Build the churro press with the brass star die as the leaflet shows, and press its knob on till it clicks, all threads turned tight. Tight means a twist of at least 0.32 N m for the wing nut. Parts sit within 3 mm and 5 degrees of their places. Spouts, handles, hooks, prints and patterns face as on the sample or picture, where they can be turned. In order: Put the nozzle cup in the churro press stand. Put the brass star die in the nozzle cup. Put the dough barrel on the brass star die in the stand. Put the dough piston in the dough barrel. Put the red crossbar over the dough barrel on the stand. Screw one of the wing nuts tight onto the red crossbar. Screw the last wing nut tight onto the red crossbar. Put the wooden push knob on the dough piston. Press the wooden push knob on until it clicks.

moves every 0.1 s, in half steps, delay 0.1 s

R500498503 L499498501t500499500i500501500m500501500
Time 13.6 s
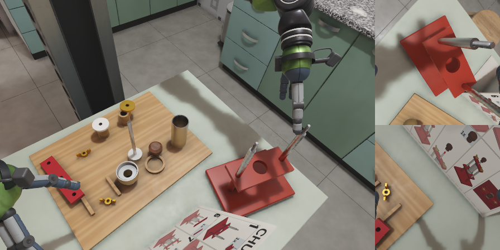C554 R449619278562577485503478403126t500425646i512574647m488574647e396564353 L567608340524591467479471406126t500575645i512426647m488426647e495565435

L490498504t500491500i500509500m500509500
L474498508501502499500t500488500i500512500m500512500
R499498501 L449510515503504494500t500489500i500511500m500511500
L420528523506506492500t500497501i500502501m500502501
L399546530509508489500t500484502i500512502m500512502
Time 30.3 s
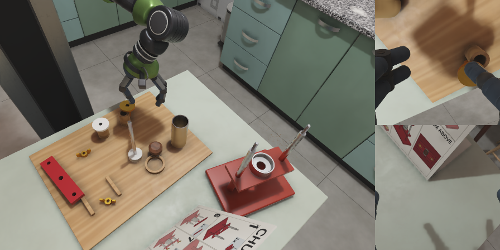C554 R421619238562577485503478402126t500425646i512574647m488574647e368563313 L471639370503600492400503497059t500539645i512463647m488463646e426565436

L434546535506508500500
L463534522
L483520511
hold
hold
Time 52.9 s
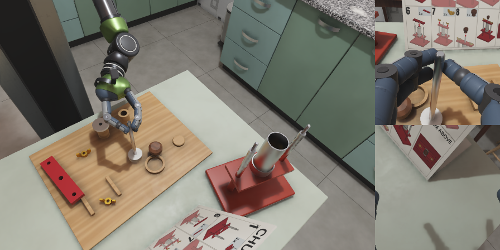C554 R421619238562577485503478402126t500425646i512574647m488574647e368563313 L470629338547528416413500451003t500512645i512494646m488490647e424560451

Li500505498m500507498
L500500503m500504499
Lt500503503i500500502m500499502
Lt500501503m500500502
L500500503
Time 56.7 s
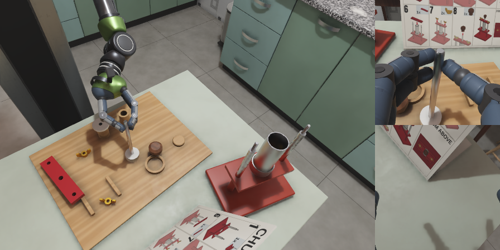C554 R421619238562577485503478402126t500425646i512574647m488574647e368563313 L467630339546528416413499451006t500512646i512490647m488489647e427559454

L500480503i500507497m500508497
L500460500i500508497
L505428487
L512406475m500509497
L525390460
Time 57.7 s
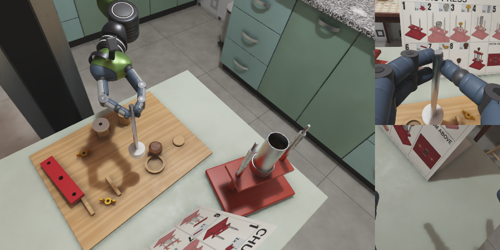C554 R421619238562577485503478402126t500425646i512574647m488574647e368563313 L478598326546527415412500452004t500511645i512490647m488489647e422559450

L585406453
L589408457
L596412462
L600416466500502500500
L606422472
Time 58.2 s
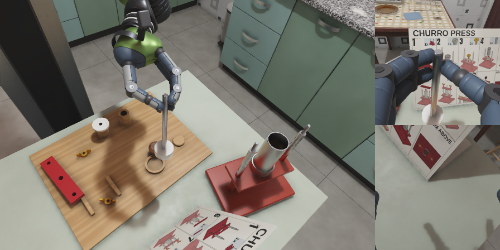C554 R421619238562577485503478403126t500425646i512574647m488574647e368563313 L497578316546527415412500453004t500511645i512490647m488489647e429566432

L611424478
L615430485
L619436492
L624446501499500501500
L627456509
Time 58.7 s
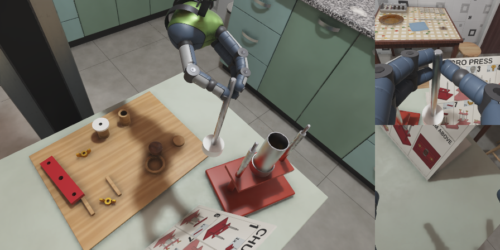C554 R421619238562577485503478402126t500425646i512574647m488574647e368563313 L522563312544528415411500454004t500511645i512490647m488489647e447570414

L628472522
L625490533
L612518543
L592542545t500492497m500510496
L558554539500500500500
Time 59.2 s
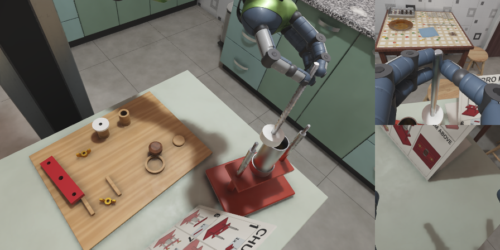C554 R421619238562577485503478403126t500425646i512574647m488574647e368563313 L549560317544527414411499454004t500511645i512490647m488489647e465567407

L530550526
L510534513
hold
hold
hold
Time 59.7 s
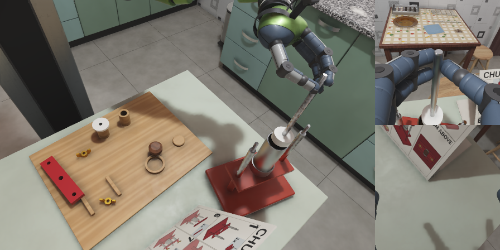C554 R421619238562577485503478403126t500425646i512574647m488574647e368563313 L556569321544527414411498454004t500511645i512490647m488489647e467567407

hold
L501500510
L502502514
L502508514
L500514508
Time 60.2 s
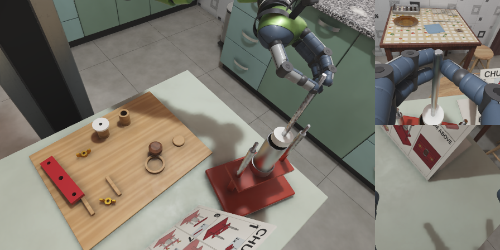C554 R421619238562577485503478403126t500425646i512574647m488574647e368563313 L556569322544527414411499454004t500511645i512490647m488489647e467567408

L498518504
L499520501
L497526497503500497500
L496534496506500497500
L495542491509500497500
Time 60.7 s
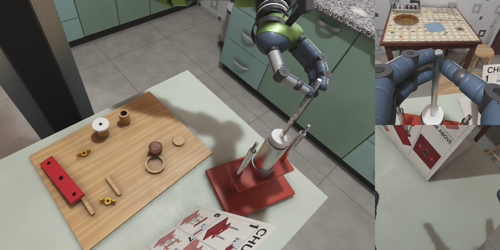C554 R421619238562577485503478403126t500425646i512574647m488574647e368563313 L556574322544528415411500454004t500511645i512490647m488490647e466567408

L495550491510500499500
L495562494510500502500
L497576500513500505500
L499582501511500506500
L500578503511500506500
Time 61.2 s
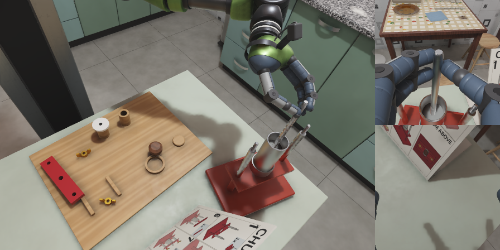C554 R421619238562577485503478403126t500425646i512574647m488574647e368563313 L555588321544535417411502454004t500511645i512491647m488489647e466567407

L499562501
L499540501504500502500
L497520503
hold
hold
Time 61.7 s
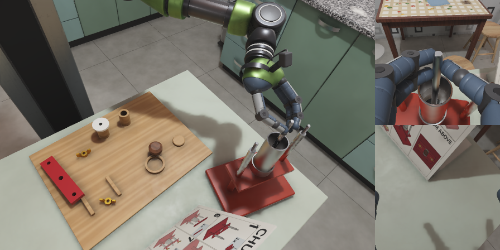C554 R421619238562577485503478403126t500425646i512574647m488574647e368563313 L555599321543539418411502454004t500511645i512491647m488490647e467567407

L499498501
hold
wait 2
Lt500496499i500504499m500505498
Lt500499500i500501500m500501500
Lt500501500i500499500m500498500
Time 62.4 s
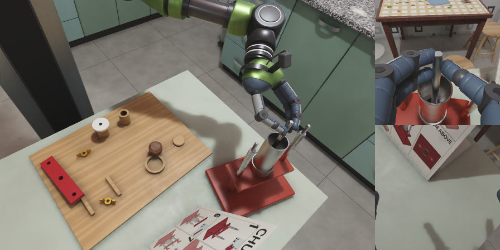C554 R421619238562577485503478403126t500425646i512574647m488574647e368563313 L555599321543539419411502454005t500512645i512491647m488489647e467567407

Lt500503500i500497500m500497500
Lt500504499i500496499m500496499
Lt500507500i500492500m500494500
Lt500505500i500494500m500495500
hold
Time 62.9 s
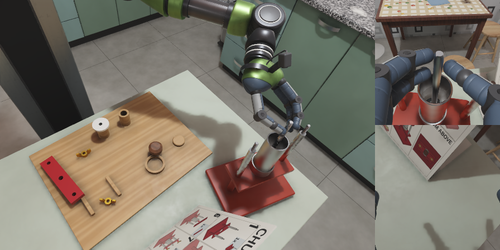C554 R421619238562577485503478403126t500425646i512574647m488574647e368563313 L555599321543539418411502454016t500517645i512485647m488484647e467567407

hold
hold
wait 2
L494494508
L488488522
L476486533
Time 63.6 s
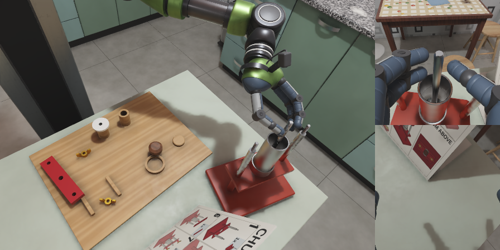C554 R421619238562577485503478403126t500425646i512574647m488574647e368563313 L555598322543539419411502454020t500519645i512482647m488482647e466567407

L464488537503500500500
L443500529506498503500
L415516517511496506500
L392530505517494509500t500508500i500492500m500492500
L381536499522492512500t500515500i500484500m500485500
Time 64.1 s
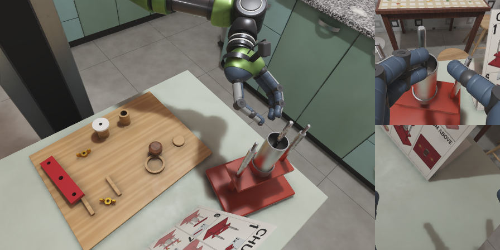C554 R421619238562577485503478403126t500425646i512574647m488574647e368563313 L541600327543545422412503453023t500521646i512481647m488481647e452569412

L377540495525492515500t500514500
L377542492528490518500
L379546491528490518500
L380546492528490518500
L381546491528492518500
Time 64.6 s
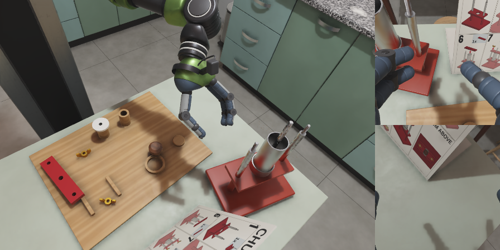C554 R421619238562577485503478402126t500425646i512574647m488574647e368563313 L514610326542565437416502446051t500534646i512467647m488467647e437569422

L381546491528492518500
L380548489526492519500
L380548489526490519500
L382550488526490522500
L383550487526490522500
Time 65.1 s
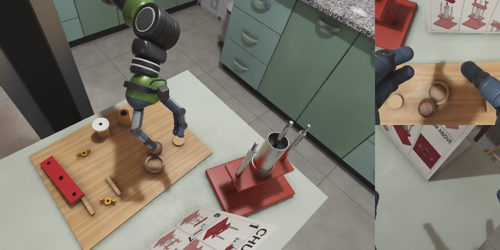C554 R421619238562577485503478403126t500425646i512574647m488574647e368563313 L488621323536582456419503441051t500535646i512466647m488467647e436567431

L383550487526490522500
L383550487526490522500
L383552487526492522500
L383552487525492523500
L383554487525490523500
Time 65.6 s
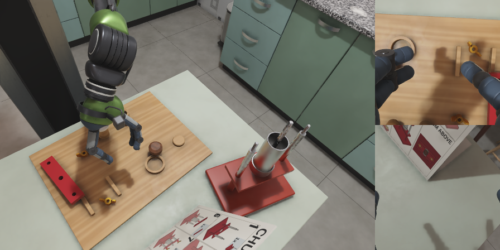C554 R421619238562577485503478403126t500425646i512574647m488574647e368563313 L462633321524594476423503436051t500535646i512466647m488467647e443568429

L383554487525490523500
L386556487525490523500
L386556487523490525500
L389558487521490522500
L393560488516492520500
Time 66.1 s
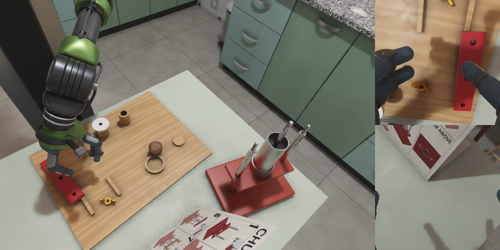C554 R421619237562577485503478403126t500425646i512574647m488574647e368563313 L436646317509600495428503430051t500535646i512466647m488467647e447570417

L411556490512494516500
L437548494
L465534498503498506500
L484518501
hold
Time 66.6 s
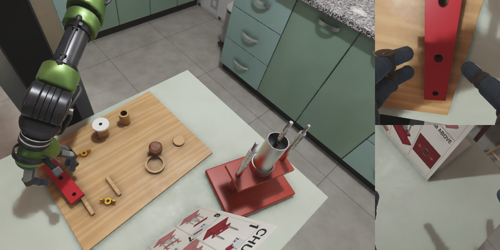C554 R421619237562577485503478402126t500425646i512574647m488574647e368563313 L423656316502600502430502428051t500535646i512466647m488467647e446569408

hold
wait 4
L503500503
hold
hold
L500498503
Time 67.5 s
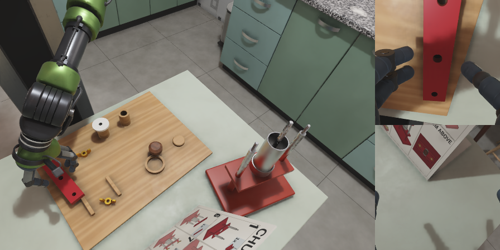C554 R421619237562577485503478402126t500425646i512574647m488574647e368563313 L423656316501600501430502428051t500535646i512466647m488467647e446569408

hold
L499500501
L496508507495498494500
L491520511490498490500
L491532514492498488500
L494540508495498494500t500496500i500505500m500505500
